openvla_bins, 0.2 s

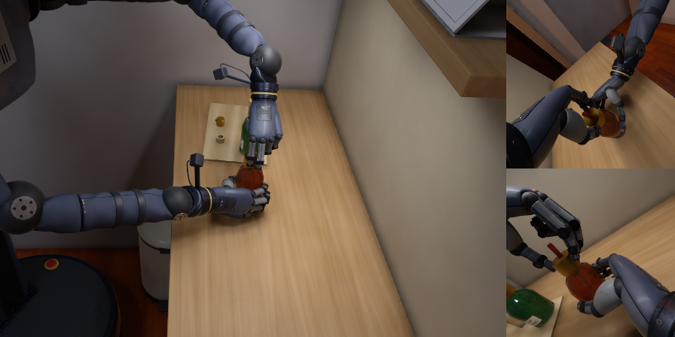R -8 38 1191, 30 -29 91, 93 31 -21, 59, tips 15 10 124, 22 82 125, 4 84 125, -12 84 121, -28 80 110. L -1 -26 1134, -11 75 66, -7 -66 74, 32, tips 15 -23 124, 24 -70 126, 6 -70 125, -10 -43 56, -22 -42 51. Base. Camera 865, 11 -75 -65

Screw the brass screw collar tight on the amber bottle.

128 128 128 128 128 128 116 128 128 128 128 128 128 128 128 128 128 128 128 128 128 128 127 128 128 124 151 148 45 127 139 131 128 122 129 128 125 129 128 128 128 128 128 128 128 128 128
